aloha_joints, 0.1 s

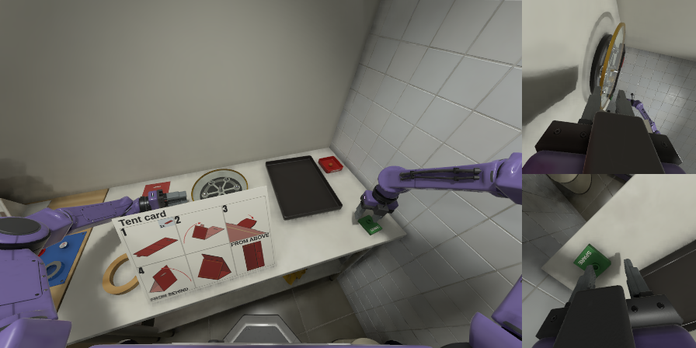R joints 138 38 1 99 -32 -49 -144, 482 -406 75, 0 0 -100, 23 97 0, 54. L joints 92 54 33 65 61 -77 -24, 579 334 63, 43 -87 -24, 11 -22 97, 29. Torso joints 804. Base. Head 0 46. Camera 131 1 671, 70 0 -72, 0 -100 0
[1.602, 0.939, 0.574, 1.128, 1.069, -1.348, -0.427, 0.31, 2.409, 0.670, 0.017, 1.730, -0.562, -0.854, -2.521, 0.58, 0.804, 0.000, 0.000, 0.000, 0.002, 0.801]

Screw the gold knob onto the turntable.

[1.783, 1.031, 0.506, 1.241, 0.972, -1.319, -0.365, 0.74, 2.410, 0.670, 0.016, 1.731, -0.562, -0.853, -2.521, 0.58, 0.804, 0.000, 0.000, 0.000, 0.000, 0.798]
